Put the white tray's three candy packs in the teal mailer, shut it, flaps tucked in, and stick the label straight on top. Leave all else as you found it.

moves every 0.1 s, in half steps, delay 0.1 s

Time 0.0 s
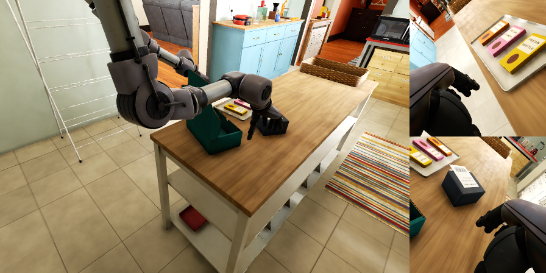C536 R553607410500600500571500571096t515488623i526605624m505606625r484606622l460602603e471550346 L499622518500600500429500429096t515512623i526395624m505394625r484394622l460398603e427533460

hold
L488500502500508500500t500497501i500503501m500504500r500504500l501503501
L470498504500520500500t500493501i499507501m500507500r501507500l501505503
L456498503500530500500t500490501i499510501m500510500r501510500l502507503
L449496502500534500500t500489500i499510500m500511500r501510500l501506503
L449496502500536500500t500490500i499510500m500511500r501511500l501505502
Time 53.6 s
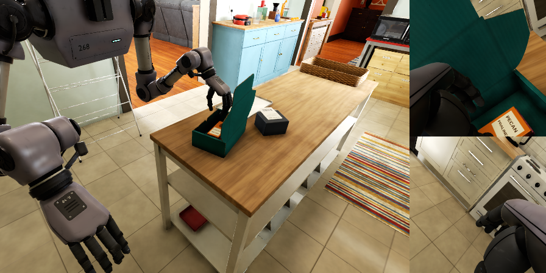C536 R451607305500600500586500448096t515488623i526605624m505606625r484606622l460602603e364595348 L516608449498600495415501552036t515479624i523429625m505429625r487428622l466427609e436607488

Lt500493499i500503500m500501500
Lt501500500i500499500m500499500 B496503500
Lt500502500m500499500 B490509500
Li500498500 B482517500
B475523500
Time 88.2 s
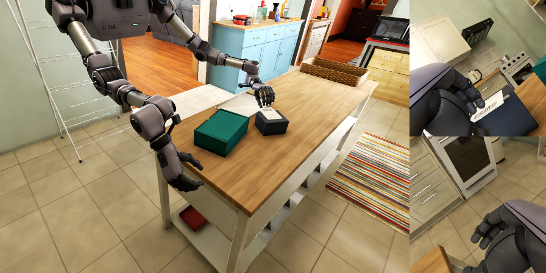C536 R500616361576562522498536407034t515522624i523572625m505572625r487572622l467573609e413577439 L580626500517571431482571568029t515475625i522431625m505431625r487431621l467430610e499582575

L507502474
L510504467
L509504472
L505502483
hold
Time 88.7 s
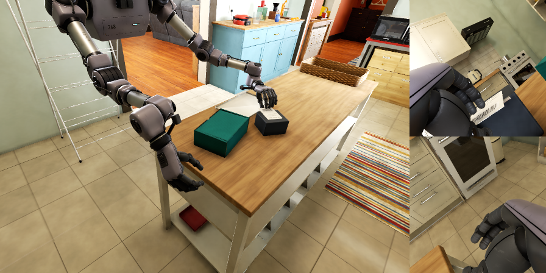C536 R500616360576562522498536407034t515522624i523572625m505572625r487572622l467573609e413577439 L582626493517571431482571568029t515475625i522431625m505431625r487431621l467430610e502579568

hold
Lt500497500i500502500m500502500r500501500l500502500
Lt500494500i500505500m500505500r500504500l501505500
Lt500494500r500504500l501506500
Lt500494500i500505500m500505500r500504500l501506500
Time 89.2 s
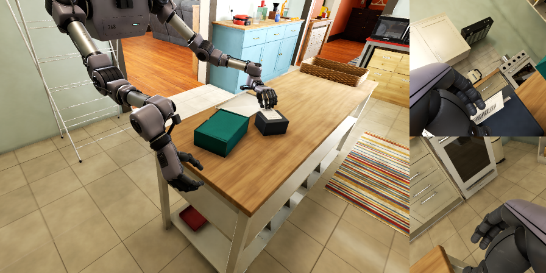C536 R500616361576562522498536407034t515522624i523572625m505572625r487572622l467573609e413577439 L582626493517571431482571568020t515470625i522435625m505435625r488434621l468434610e502579568

Lt500494500i500505500m500505500r500504500l501506500
Lt500495500i500505500m500505500r500504500l501507500
Lt500494500i500505500m500505500r500504500l501507499
Lt500494500i500505500m500505500r500504500l501507499
Lt500494500i499505500m500501500r500504500l501506500
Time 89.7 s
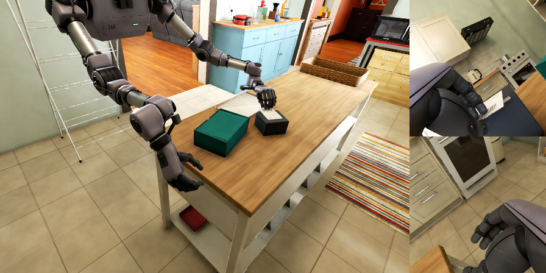C536 R500616361576562522498536407034t515522624i523572625m505572625r487572622l467573609e413577439 L582626493517571431482571568008t515464625i521441626m505441626r488439621l470443609e502579568

Lt500497499i500503500m500501500r500505500l501503500
Lt501492497i500503498m500503498r501507500l500501500
Lt501488496i500505498m500504498
Lt501486495i499506497m500505498
hold
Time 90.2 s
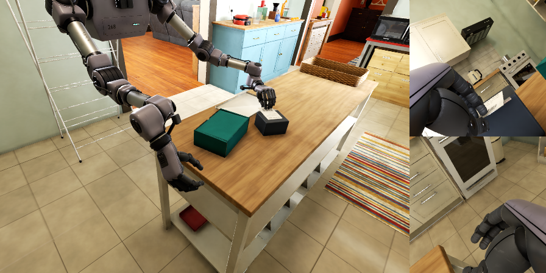C536 R500616361576562522498536407034t515522624i523572625m505572625r487572622l467573609e413577439 L582626494517570431483571568004t515461625i521443625m505442625r489446622l471447609e502579568

Lr500503499
Lr500504498
Li500506498
L500504500t501490497
L499490504
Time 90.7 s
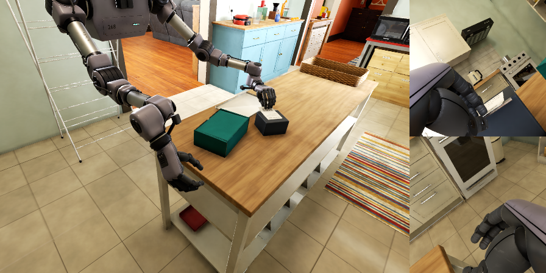C536 R500616361576562522498536407034t515522624i523572625m505572625r487572622l467573609e413577439 L582625493518570431483571568002t515459624i521444625m505442625r489445622l471447609e501580568

L498474509
L495456517
L495442525i500506498m500503499r500499500
L495428525t501494498r500499501
L494422524
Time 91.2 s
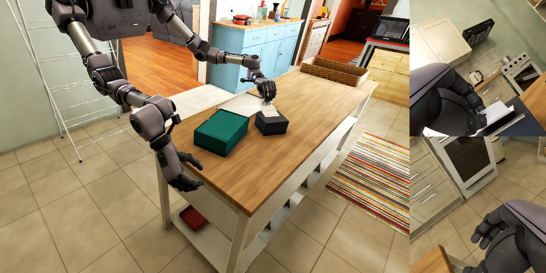C536 R500616361576562522498536407034t515522624i523572625m505572625r487572622l467573609e413577439 L581613498517571432482571569000t515456623i521445625m505444625r489448621l471447609e498582579

L492420522
L494426522r500501500
L495440517
L498456511
L499476504
